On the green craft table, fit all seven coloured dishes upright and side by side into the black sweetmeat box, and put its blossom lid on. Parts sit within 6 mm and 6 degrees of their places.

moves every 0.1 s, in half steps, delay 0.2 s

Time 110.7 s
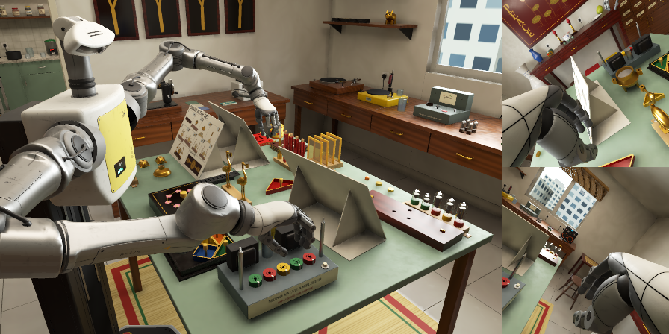C524 R519617408539591517583458537027t515529634i525572636m506572635r489573631e409569342 L516628615504600494443508582027t515471634i525428636m506428635r489427631e423552645

B517509499
hold
hold
hold
hold
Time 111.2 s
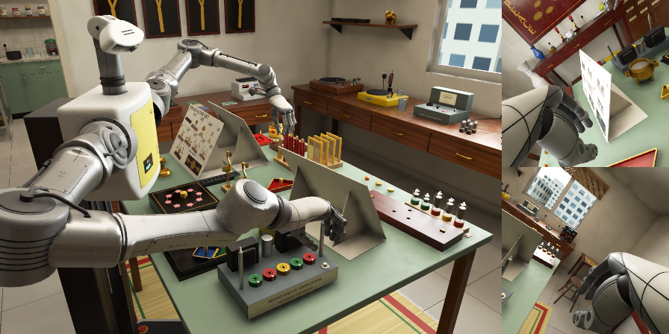C524 R533618412538591517583458536027t515529634i525572636m506572635r489573631e421568349 L530627619504600494443507582027t515471634i525428636m506428635r489427631e435552652

hold
hold
hold
hold
hold
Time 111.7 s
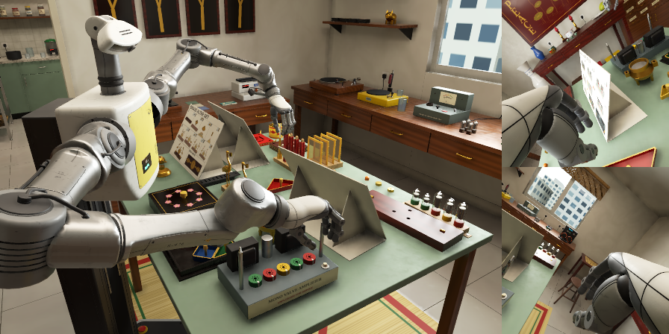C524 R533618413539591517583458536027t515529634i525572636m506572635r489573631e421569349 L529627620504600494443507582027t515471634i525428636m506428635r489427631e435552652

hold
hold
L505534504500498500500
L504564505500494500500
L504586505500488500500
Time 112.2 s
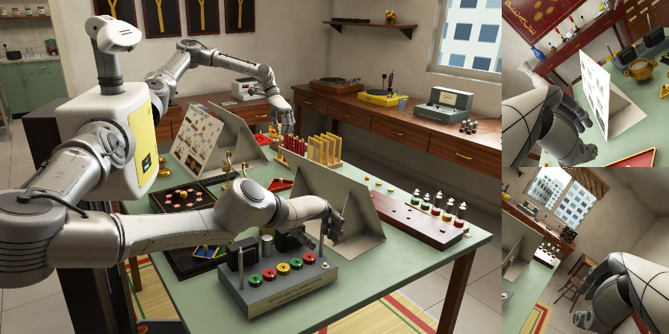C524 R532618413539591517583458536027t515529634i525572636m506572635r489573631e421569349 L529627620504600494443507582027t515471634i525428636m506428635r489427631e435552652

L506592505500482500500
L505598504501478502500
L504600505501476502500
L504598505502478499500e525518497
L505596504502478499500e528516494
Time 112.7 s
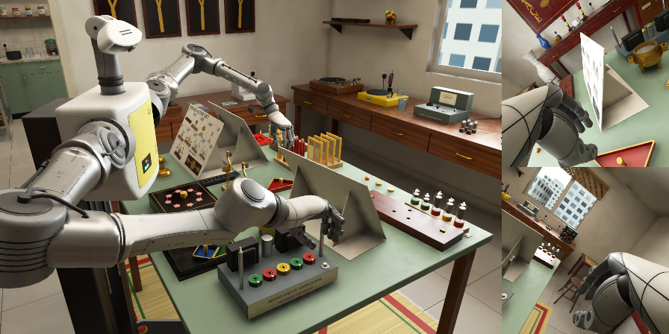C524 R532618413539591517583458536027t515529634i525572636m506572635r489573631e421569348 L530648620504600495433506574027t515471634i525428636m506428635r489427631e439558653

L505590504502480499500
L504584505500484500500
L503570508
L503554508
L503532508502500499500
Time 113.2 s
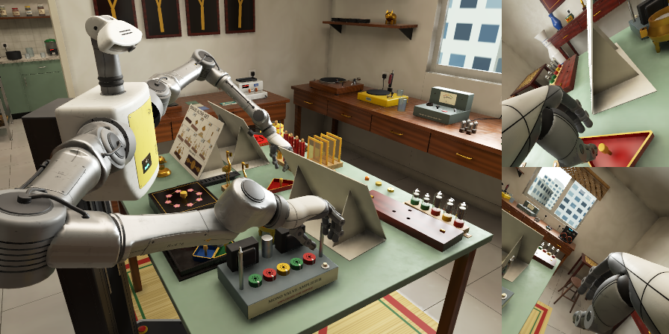C524 R532618413539591517583458536027t515529634i525572636m506572635r489573631e421569349 L530671620504600496420506560027t515471634i525428636m506428635r489427631e447565651

hold
hold
hold
L504506505
hold
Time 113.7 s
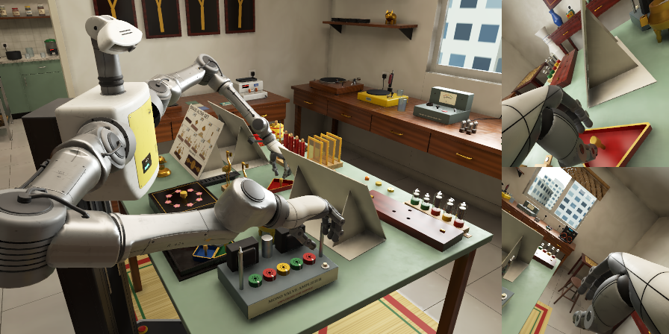C524 R532618413539591517583458536027t515529634i525572636m506572635r489573631e421569349 L530678621504600497420505559027t515471634i525428636m506428635r489427631e450569651

L505514506
L503526508
L503536508
L504534505
L502526506
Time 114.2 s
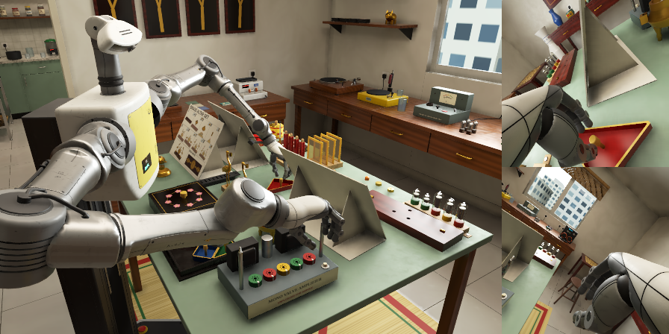C524 R532618413539591517583458536027t515529634i525572636m506572635r489573631e421569349 L530680621504600497420505559027t515471634i525428636m506428635r489427631e450570651

hold
L504506505
hold
Lt501496500i500505500m500504500r500504500
Lt501495500i500507500m500505500r500505500
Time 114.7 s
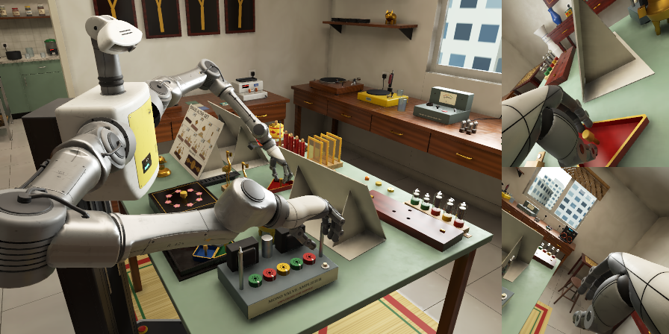C524 R532618413539591517583458536027t515529634i525572636m506572635r489573631e421569349 L530685621504600497420505559027t515471634i525428636m506428635r489427631e451574651

Lt501495500i500507499m500505500r500505500
Lt501495500i500507499m500505500r500505500
Lt501496500i500506500m500505500r500505500
Lt501496500m500505500r500505500
Lt500501500i500501500m500505500r500506500
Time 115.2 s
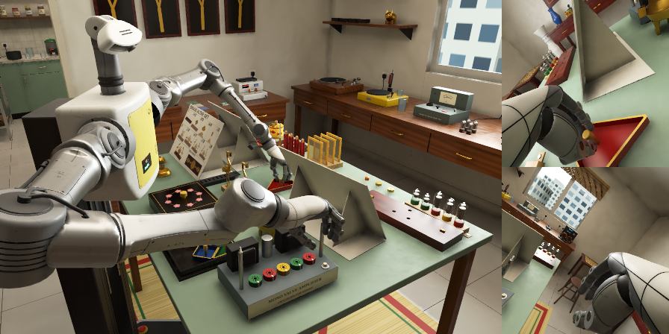C524 R532618413539591517583458536027t515529634i525572636m506572635r489573631e421569349 L530685621504600497420505559013t516465634i525437635m506434636r489433632e451574651

Lt500501500i500500499m500505500r500505500
Lm500506500r500506500
Lt501494498i500504499m500500499r500506500
Lt501488497i499507499m500500499
Lt501492498i499505499m500498499
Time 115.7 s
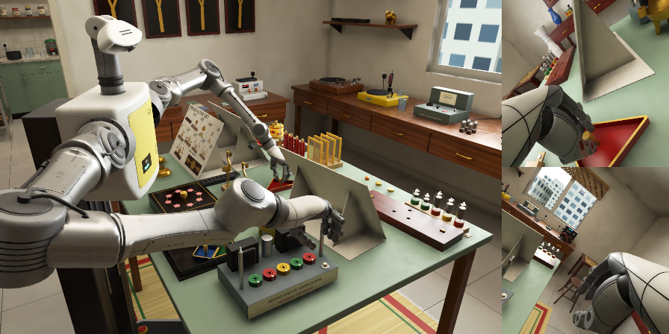C524 R532618413539591517583458536027t515529634i525572636m506572635r489573631e421569349 L530685621504600497420505559010t516466635i525438635m506441636r489442632e451574651

L504498505t501493498m500501499
L504486505t501493498i499506498m500502499
L502464503500502500500t501492498
L501436502500508500500t501492498
L499414496498516501500t501492498e468448507
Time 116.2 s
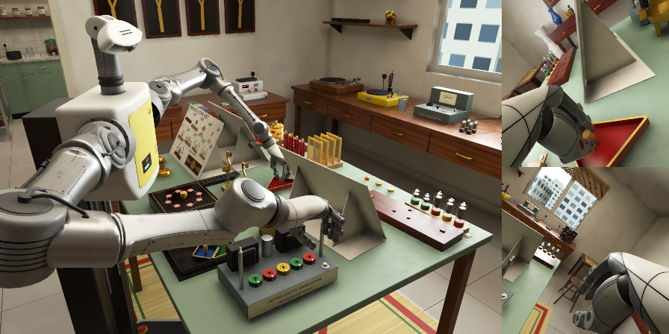C524 R532618413539591517583458536027t515529634i525572636m506572635r489573631e421569349 L530682621504600497420505560008t516463634i525439636m506439635r489445632e451573651

L498402487500524503500t501492498i499507498e463454507
L497398480500532503500t501491497i499508497e466458505
L496398478500536500500t501490497i498508497m500502499e472464503
L498396474498536501500t501489497i498508497e477462499
L498398474498536501500t501489497
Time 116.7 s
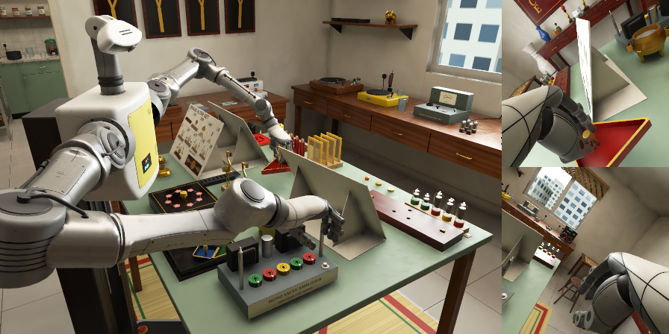C524 R532618413539591517583458536027t515529634i525572636m506572635r489573631e421569349 L529657617504600497433505574007t516462634i526440636m506440635r489445632e443562652

L498398474498534501500t501489497
L497402475500530503500
L497410480500524503500
L500426483498514501500
L502452489498506501500t501490497i498509497
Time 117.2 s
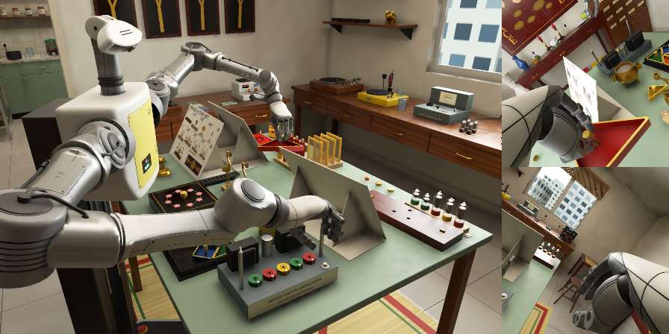C524 R532618413539591517583458536027t515529634i525572636m506572635r489573631e421569349 L528632610503600496456505590007t516462634i525439636m506440635r489445632e439555652

L502478496t501490497
Lt501490497
Lt501490497
Lt501490497
Lt501490497
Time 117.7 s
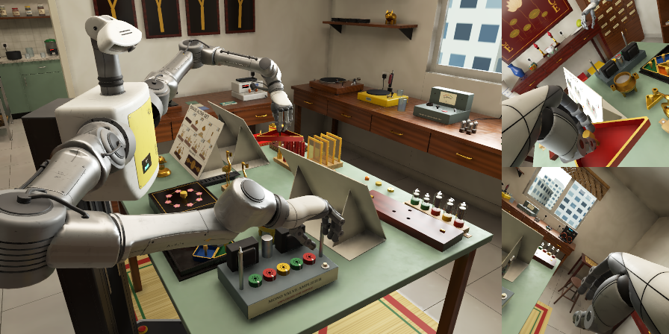C524 R532618413539591517583458536027t515529634i525572636m506572635r489573631e421569349 L527620607502600496462505592007t516462634i525439636m506440635r489445632e438552651

Lt501490497
L506506501t501490497
L507508502t501490497
Lt501490497
Lt501490497i498510496
Lt501490497
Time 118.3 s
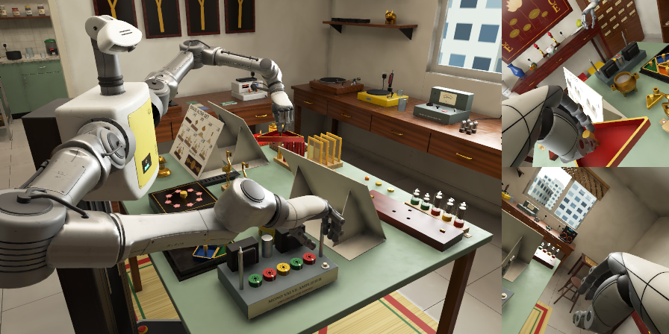C524 R532618413539591517583458536027t515529634i525572636m506572635r489573631e421569349 L528621607502600495462505592007t516462634i525439636m506440635r489445632e439553651

Lt501490497
Lt501490497 B496500500
Lt501490497m500501500 B488499500
Lt500490497 B476498500
Lt500490497 B465498500
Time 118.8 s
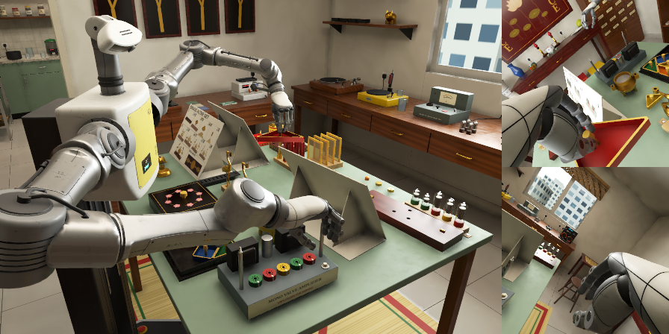C524 R532618413538591517583458536027t515529634i525572636m506572635r489573631e421569349 L527621607502600495462505592007t516462634i525440636m506440635r489445632e438553651

Lt500490497 B455497500
Lt500492498i499508497 B447496500
Lt500493498i499507497m500500499 B441496500
Lt500493498 B437496500
Lt500493498 B433495500
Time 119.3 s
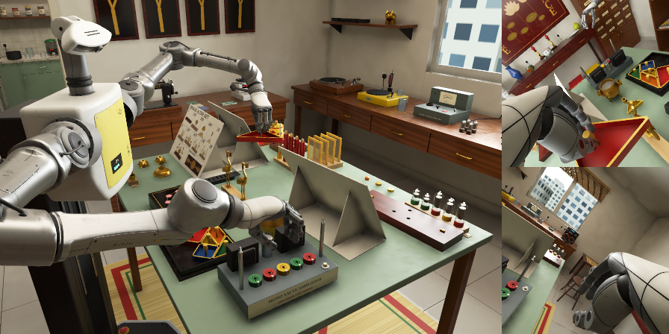C524 R508618412539591517583458536027t515529634i525572636m506572635r489573631e401569348 L504621607502600495462505592007t516463634i525440636m506440635r489445632e420553650

Lt500493498m500500501 B432495500
B434495500
B438496500
B443496500
B451497500
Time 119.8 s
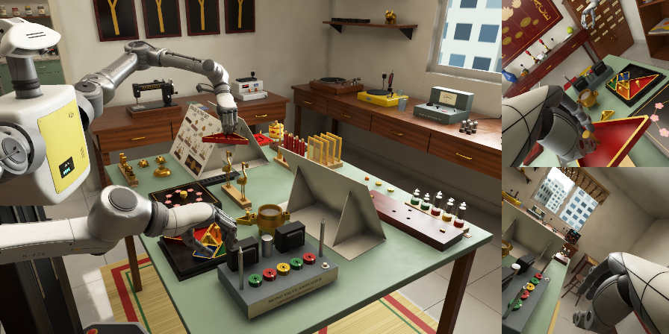C524 R474618409539591517583458536027t515529634i525572636m506572635r489573631e366568346 L469620603502600496462505592008t516463634i525440635m506439636r489445632e384553649

B460497500
B470498500
B481498500
B493500500
hold
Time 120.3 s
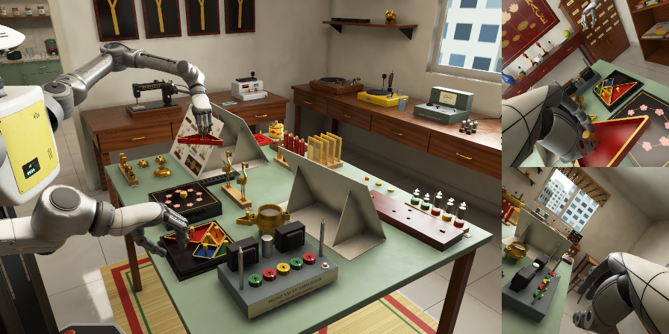C524 R452618410539591517583458536027t515529634i525572636m506572635r489573631e342569345 L447621604502600495462505592008t516463634i525440635m506439636r489445632e360553648

hold
hold
hold
hold
hold
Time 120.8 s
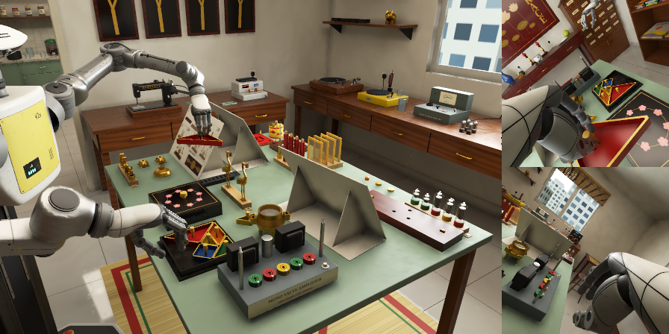C524 R452618409538591517583458536027t515529634i525572636m506572635r489573631e338568345 L447621603502600496462505592008t516463634i525440635m506439636r489445632e357552648

hold
hold
L494510472500504500500
L490522440500508500500t500494498i499506498m500501499
L485532416500514500500t500495498i499505498
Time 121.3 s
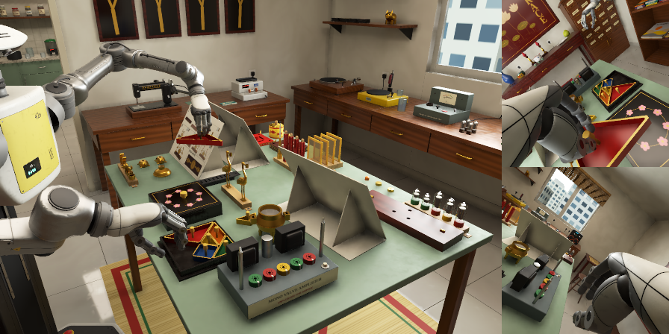C524 R452618410538591517583458536027t515529634i525572636m506572635r489573631e338568345 L447621603502600495462505592008t516463634i525440635m506439636r489445632e356552648

L484536405498520501500t500495499i499505499
L485540399497526500500t500495499
L487540398497528500500t500495499e565522480
L487542398497530500500t500494498e573524474
L487542398498530501500t501493498e576528469
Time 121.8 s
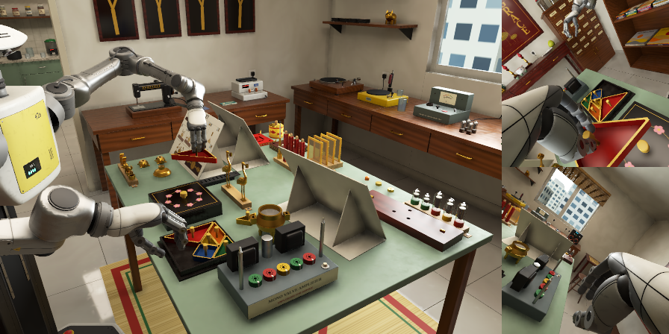C524 R452618410538591517583458536027t515529634i525572636m506572635r489573631e338568345 L444631579500600495479505598008t516464634i525440636m506439635r489445632e366556646

L488544400498530501500t501494498
L488542400497530500500t500494499
L489542401497532500500t500494499
L489544401498532501500e583538441
L489546401500530500500
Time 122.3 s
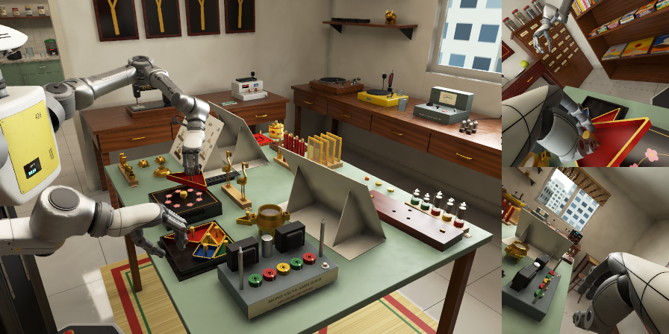C524 R452618409538591517583458536027t515529634i525572636m506572635r489573631e338568345 L441643551498600494507506600008t516463634i525440636m506439635r489445632e386564638

L489544401499530498500
L489546401497530500500
L489546401498528501500e570548413
L489550404498526501500e563544411
L490552408499526498500
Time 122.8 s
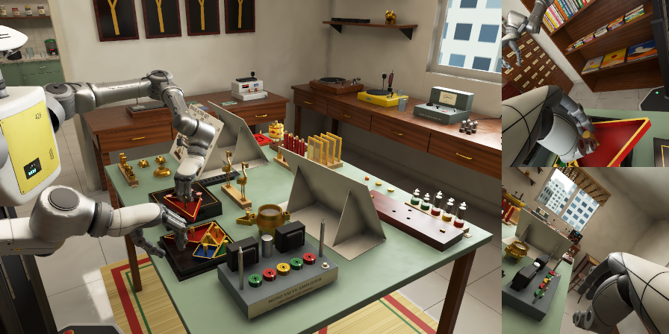C524 R452618409538591517583458536027t515529634i525572636m506572635r489573631e338568345 L439656524495600494535507593008t516463635i525440636m506439635r489445632e406576620

L489554418499522498500
L492554432500518500500
L494550458500510500500
L496542478499504498500e507530470
L495524494e504514485
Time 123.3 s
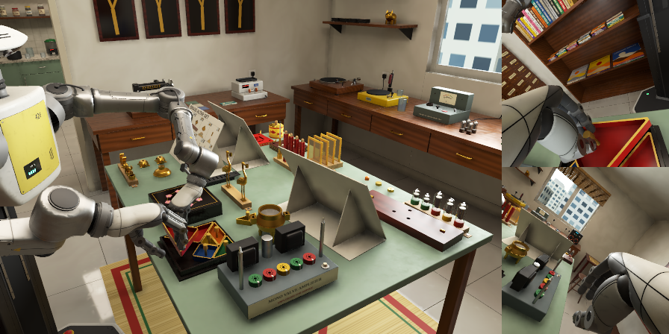C524 R452618409538591517583458536027t515529634i525572636m506572635r489573631e338567345 L437670502493600496553507584008t516463635i525440636m506439635r489445632e420589598

L497508500
Lt501495498
Lt501496499i499504498
hold
hold
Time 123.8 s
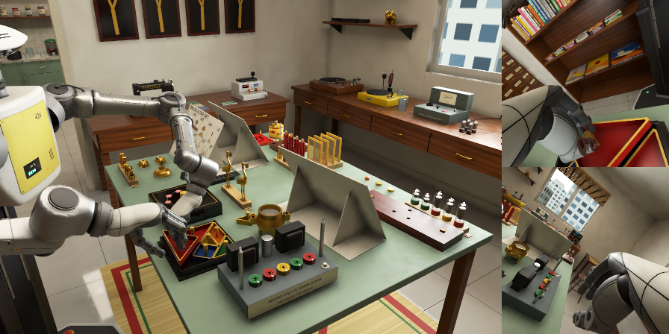C524 R452618410538591517583458536027t515529634i525572636m506572635r489573631e338567345 L437675500493600495554507584008t516463634i525440636m506439635r489445632e421593594

L497496502
L495492504
L495492504
hold
hold
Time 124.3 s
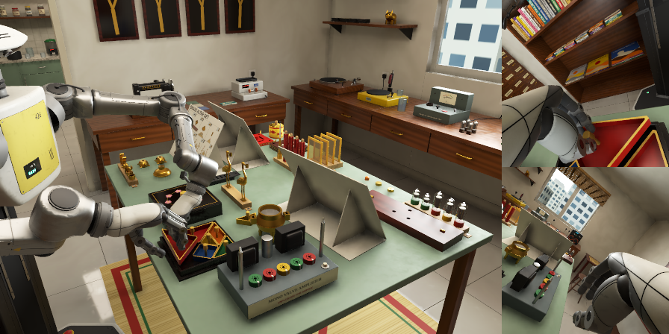C524 R452618409538591517583458536027t515529634i525572636m506572635r489573631e338567345 L437675500493600495554507584008t516464635i525440635m506439635r489445632e421593594

L498500501
L497504500500498493500
L497504500502496486500
L497502500
L498500501
L500506503
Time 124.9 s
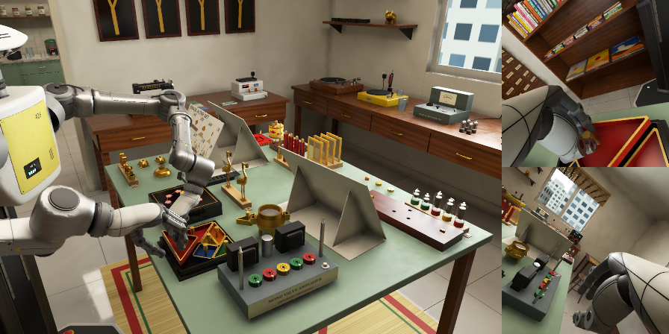C524 R452618409538591517583458536027t515529634i525572636m506572635r489573631e338568345 L437675500499600496552503585008t516464635i525440635m506439635r489445632e421591595

L500512503
L497516502
L497518502
L497518502
L498518501
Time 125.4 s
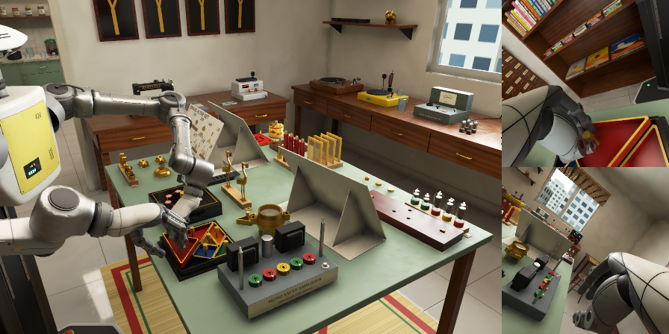C524 R452618409538591517583458536027t515529634i525572636m506572635r489573631e338568345 L437678500500600496552503585008t516464635i525440635m506439635r489445632e421593595

L498516501e501508492
L498512501e503504490
L498506501
L497502502499500498500
hold
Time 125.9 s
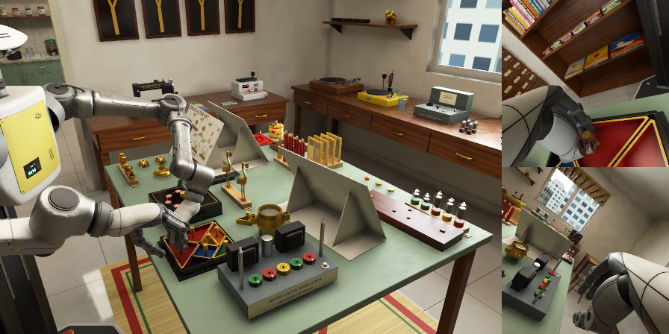C524 R452618409538591517583458536027t515529634i525572636m506572635r489573631e338567345 L437683500499600496552503585008t516464635i525440635m506439635r489445632e421595593

hold
Lt501496499i499503499m500499500
Lt500499500i500501500m500500501
Lt500501500i500499500m500499500
Lr500499500
Lt500501500i500499500r500498500
Lt500501500i500499500m500499500
Lt500503500i500497500m500497500r500496500
Lt499506500i500492500m500493500r500492500
Lt499504500m500493500r500492499
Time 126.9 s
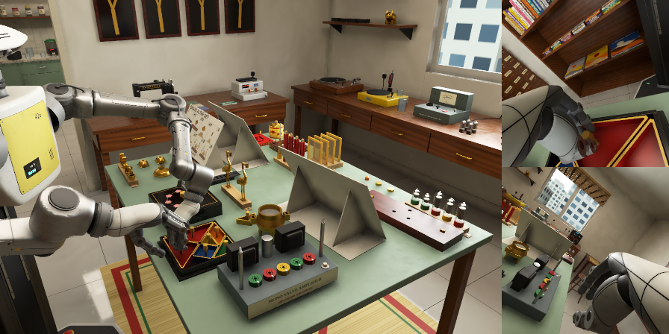C524 R452618409538591517583458536027t515529634i525572636m506572635r489573631e338568345 L437683500500600496552503585011t516465635i525439635m506438635r489444632e421596594

Lt500501500r500491500
Lr500492500
hold
L500494503
L503474508500492500500
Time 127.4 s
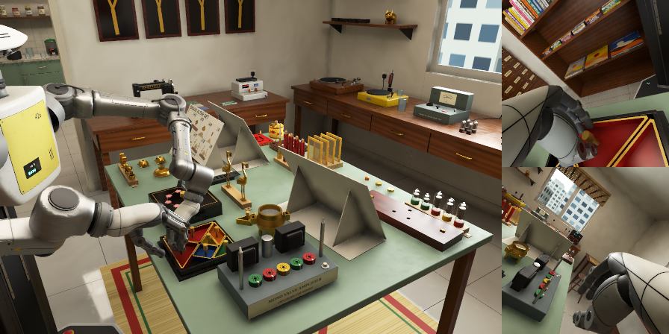C524 R452618409538591517583458536027t515529634i525572636m506572635r489573631e338568345 L437683500500600496552503585023t515469635i525431636m506430635r489432631e421596594

L507454512498482501500
L511450519498472501500t500502500i499497500m500498500r500498500
L515458524497466502500
L519466526496464501500i500498500m500498500e486466538
L520470527496462501500e486462535
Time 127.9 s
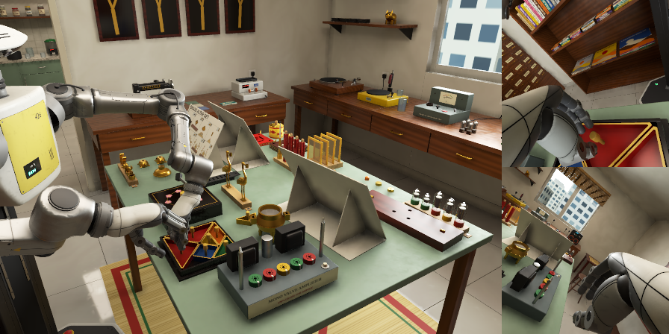C524 R452618409538591517583458536027t515529634i525572636m506572635r489573631e338568345 L439675502500600496542504591023t515469635i525430636m506430635r489429631e419590599

L520474527496462501500
L519478529496462501500
L521478529496462501500
L520480527496462501500
L519484526494462499500
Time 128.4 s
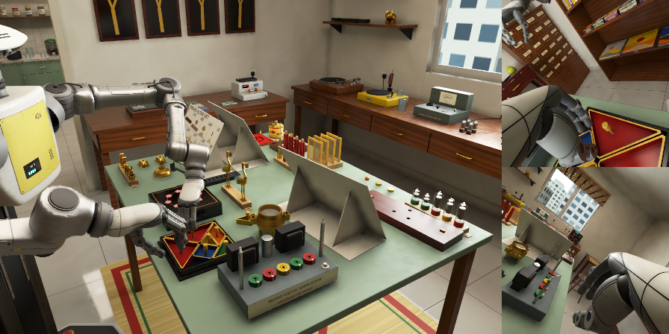C524 R452618409538591517583458536027t515529634i525572636m506572635r489573631e338568345 L445668509501600492508508599027t515471635i525428636m506428635r489428631e415581609

L520486527494462499500
L520486527496462498500
L520488527496462498500
L522490526496462498500
L523490525496462498500
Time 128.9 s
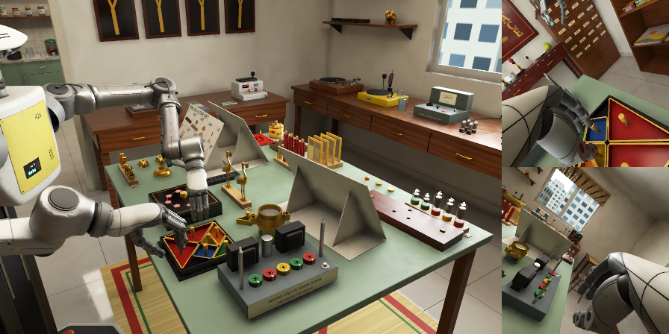C524 R452618409538591517583458536027t515529634i525572636m506572635r489573631e338568345 L451663515504599490474511596027t515471635i525428636m506428635r489428631e407585619

L523492525496462498500
L523492525496460498500
L523494525496462498500
L522496523496462495500
L524498522496462495500
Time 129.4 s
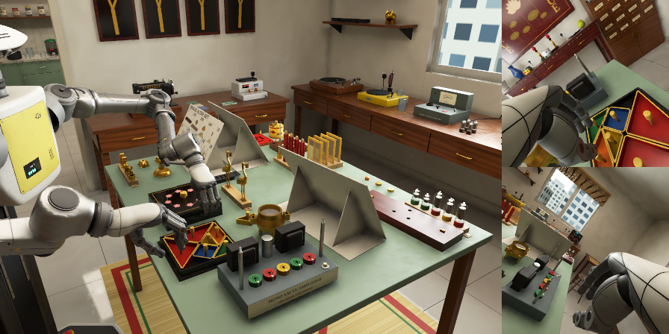C524 R452618409538591517583458536027t515529634i525572636m506572635r489573631e338568345 L457661522509599489442515580027t515471635i525428636m506428635r489428631e398599625

L524498522498462497500
L524498522498462497500
L523500521499462496500
L524500519499462496500
L525500521499462496500e505530479
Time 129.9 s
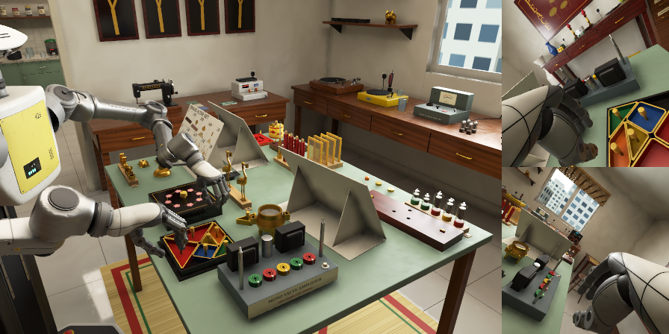C524 R452618409538591517583458536027t515529634i525572636m506572635r489573631e338568345 L464660527515598490420518557027t515471635i525428636m506428635r489428631e394610625

L525504521499462496500e506526478
L525504521499462496500
L525504521499462496500
L525506521500462497500
L525508521500462497500
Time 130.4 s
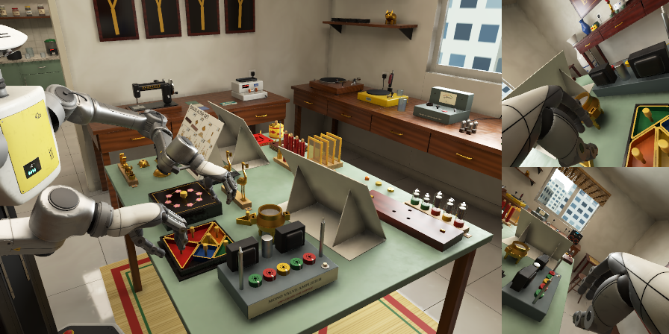C524 R452618409538591517583458536027t515529634i525572636m506572635r489573631e338568345 L472661533522597495405522522027t515471635i525428636m506428635r489428631e394619620

L525510521501462494500
L525512521502462496500
L525514521502462496500e518522460
L525516521502462496500e518518457
L525520521502462496500e517520455
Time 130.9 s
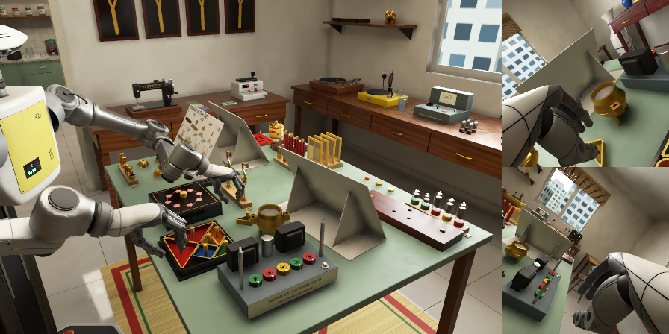C524 R452618409538591517583458536027t515529634i525572636m506572635r489573631e338568345 L480663539525597503404525488027t515471635i525428636m506428635r489428631e396627611

L525522521502462496500
L525526521502462496500
L525528521504462495500
L524534522503464498500
L520540517503476498500
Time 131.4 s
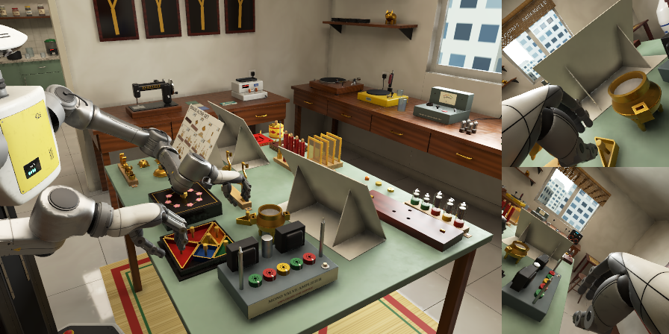C524 R452618409538591517583458536027t515529634i525572636m506572635r489573631e338568345 L487669545526596513415529456027t515471635i525428636m506428635r489428631e400632600

L515542514502488499500
L507526510
hold
L497500502
hold
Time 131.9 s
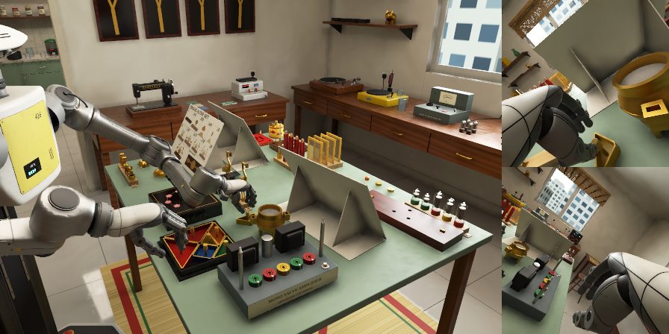C524 R452618409538591517583458536027t515529634i525572636m506572635r489573631e338568345 L492678550524595519426531441027t515471635i525428636m506428635r489428631e401636591

hold
hold
L498512501e503498498
L500524500
L498528501500500497500
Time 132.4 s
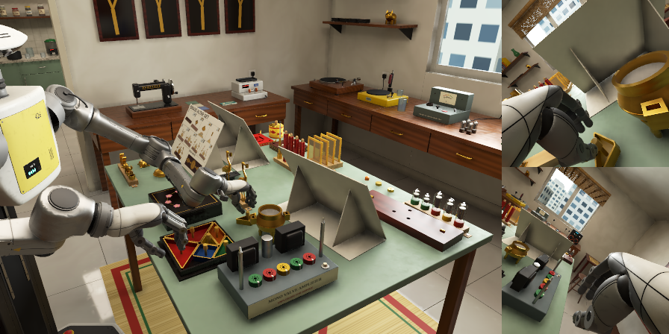C524 R452618409538591517583458536027t515529634i525572636m506572635r489573631e338568345 L492679550524595519425531441027t515471635i525428636m506428635r489428631e401637592

L498524501
hold
hold
hold
L497500502t501494500i500504500m500504500r500503500
